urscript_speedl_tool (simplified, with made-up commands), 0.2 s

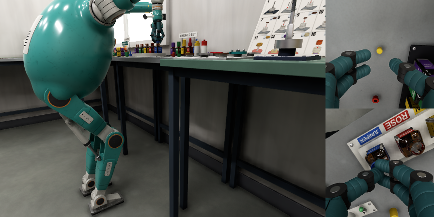R -26 -80 1185, 0 100 0, -18 0 98, 0, tips 0 -3 144, 12 2 145, -12 2 145. L -35 -88 1548, 0 100 0, 81 0 59, 24, tips 0 22 146, 12 -20 146, -12 -20 146. Base. Camera 883, 0 28 96, 100 2 0

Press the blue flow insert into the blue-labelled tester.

right: speedl(in_tool([-0.001, 0.003, 0.035, 0.00, 0.00, 0.00]), a=5)
right: rq_move(254)
right: set_thumb([0.000, -0.017, 0.010])
right: set_index([0.000, 0.013, 0.005])
right: set_middle([0.000, 0.016, 0.002])
left: speedl(in_tool([0.000, 0.000, 0.000, 0.00, 0.00, 0.00]), a=5)
left: rq_move(206)
left: set_thumb([0.000, 0.000, 0.000])
left: set_index([0.000, 0.000, 0.000])
left: set_middle([0.000, 0.000, 0.000])
set_base([0.000, 0.000, 0.00])
